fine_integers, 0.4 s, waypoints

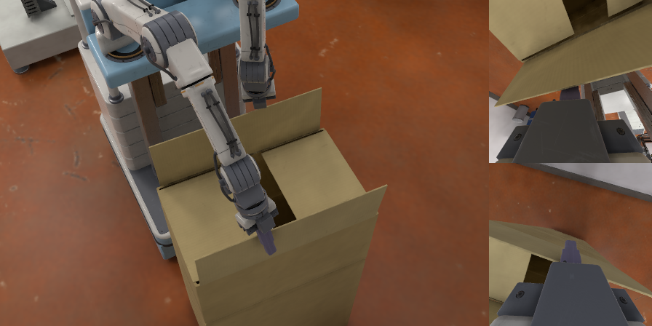R 881 -98 917, 27 12 -95, 19 -98 -7, 0. L 509 77 916, -25 20 -95, -40 -91 -8, 0. Camera 1426 -381 2109, -53 23 -81, 45 89 -4
88083,-9752,91677,-30008,-2678,-4335,0,50854,7676,91632,-29073,5856,4345,0

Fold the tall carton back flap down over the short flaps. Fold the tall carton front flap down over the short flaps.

77528,-8936,89824,-30390,-2849,-1967,0,61339,7006,89835,-29516,5744,2707,46
